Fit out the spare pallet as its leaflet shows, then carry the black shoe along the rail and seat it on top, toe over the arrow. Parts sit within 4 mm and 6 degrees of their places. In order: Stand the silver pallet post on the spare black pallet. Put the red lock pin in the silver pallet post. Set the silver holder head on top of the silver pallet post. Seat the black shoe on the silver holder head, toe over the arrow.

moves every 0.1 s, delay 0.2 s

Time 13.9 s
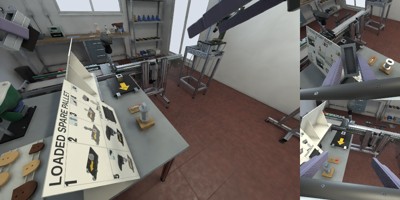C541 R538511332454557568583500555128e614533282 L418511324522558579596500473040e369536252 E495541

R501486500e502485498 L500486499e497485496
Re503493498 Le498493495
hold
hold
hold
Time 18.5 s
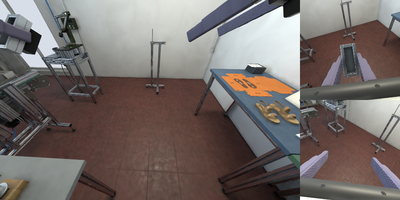C541 R538513332455557568583500555128e614534282 L418513324522557579596500473040e368538250 E495541

B571498475
L501500501 B571498474
B571498474
B572498475
B572498475
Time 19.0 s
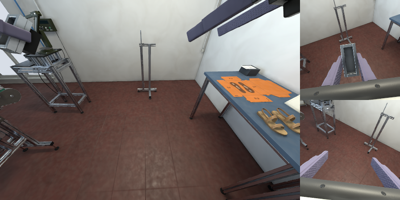C541 R538513332455557568583500555128e615534284 L418513324522557579596500473040e368538256 E495541

B571499475
B570499475
B568499476
B565498476
B562498477
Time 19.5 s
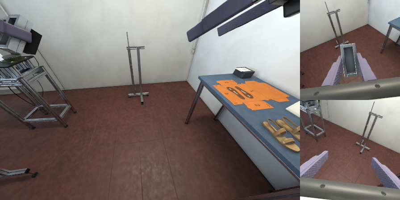C541 R538513332455557568583500555128e615534284 L418513324522557579596500473040e368538255 E495541

B560499479
B557499480
B552499481
L500499499 B548499483
B544500485
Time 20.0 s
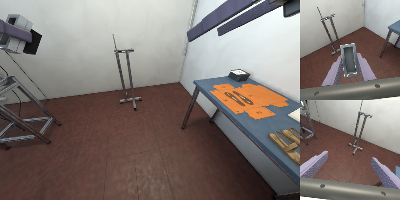C542 R538513332455557568583500555128e615534283 L418513324522557579596500473040e368538254 E495541

B539500486
B533500488
B528499490
B523500492
B518500494
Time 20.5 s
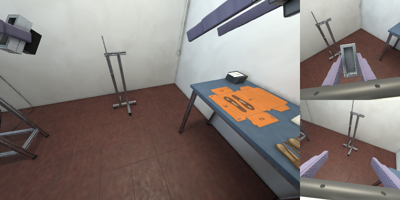C542 R538513332454557568583500555128e615534281 L418513324522557579596500473040e368538250 E495541

B512500496
hold
B501500500
L500498498 B502500503
B504500507
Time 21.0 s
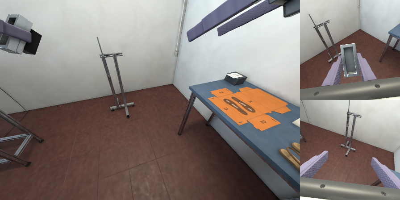C542 R538513332454557568583500555128e614534282 L418513324522557579596500473040e368538250 E495541

B506500512
B508500516
B511500519
B512500522
R499500501 L499500500 B514501526
